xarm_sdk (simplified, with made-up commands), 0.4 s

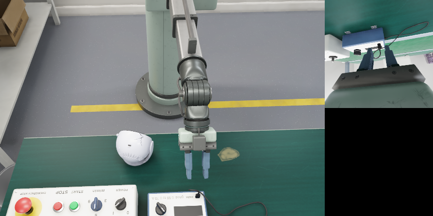R 1038 13 106, 67 0 -74, 0 100 0, 34. Camera 1361 -94 809, -62 2 -79, 4 100 0
arm.set_servo_cartesian([1038.0, 12.9, 106.4, 179.9, 42.0, -179.9])
arm.set_gripper_position(310)

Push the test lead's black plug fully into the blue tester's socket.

arm.set_servo_cartesian([998.0, 13.5, 149.6, 179.9, 42.2, -180.0])
